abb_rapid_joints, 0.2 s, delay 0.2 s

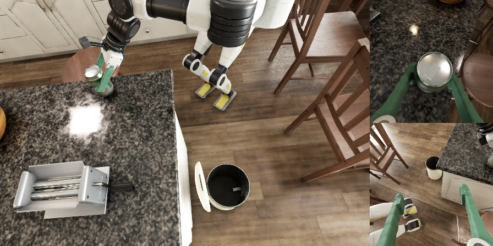R joints 169 53 -92 144 -45 19 -51, 407 -86 1088, 19 66 -73, 96 -27 1, 124. L joints 143 15 -94 93 -62 -19 -40, 746 -14 985, 62 -31 -72, -44 -90 0, 63. Torso joints 280. Camera 846 586 1566, -26 -36 -90, -65 75 -11
T_ROB_R: MoveAbsJ [169.4,53.3,-91.7,143.8,-44.8,19.4,-51.0], vmax, fine, tool0;
T_ROB_R: g_MoveTo 124.0;
T_ROB_L: MoveAbsJ [142.7,14.6,-93.9,92.5,-61.9,-19.3,-40.0], vmax, fine, tool0;
T_ROB_L: g_MoveTo 63.4;
Set_torso [279.5];

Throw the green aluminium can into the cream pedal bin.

T_ROB_L: MoveAbsJ [146.3,16.9,-91.1,93.3,-65.6,-15.3,-39.8], vmax, fine, tool0;
T_ROB_L: g_MoveTo 61.2;
